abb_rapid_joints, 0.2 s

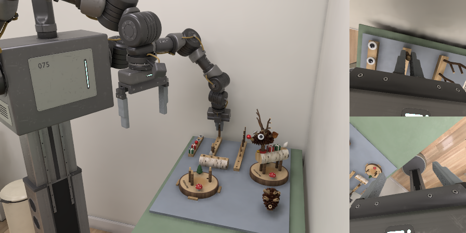R joints 142 -11 -137 83 -34 57 -169, 528 5 1352, 0 0 -100, 0 -100 0, 110. L joints 67 94 -119 82 -45 -11 19, 158 787 942, -16 30 -94, 89 45 0, 11. Torso joints 922. Base. Camera 1122 -469 1662, -66 64 -38, 70 71 -2
T_ROB_R: MoveAbsJ [142.1,-10.6,-137.3,83.3,-34.3,56.6,-169.1], vmax, fine, tool0;
T_ROB_R: g_MoveTo 110.0;
T_ROB_L: MoveAbsJ [66.8,93.7,-119.2,82.2,-44.5,-11.2,19.0], vmax, fine, tool0;
T_ROB_L: g_MoveTo 11.4;
Set_torso [921.7];
Set_base [0.0,0.0,0.0];

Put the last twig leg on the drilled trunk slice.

T_ROB_R: MoveAbsJ [142.1,-10.5,-137.3,83.4,-34.3,56.5,-169.1], vmax, fine, tool0;
T_ROB_L: MoveAbsJ [69.2,98.3,-112.6,87.9,-52.3,-13.5,13.4], vmax, fine, tool0;
T_ROB_L: g_MoveTo 8.3;
Set_base [0.1,0.0,0.0];
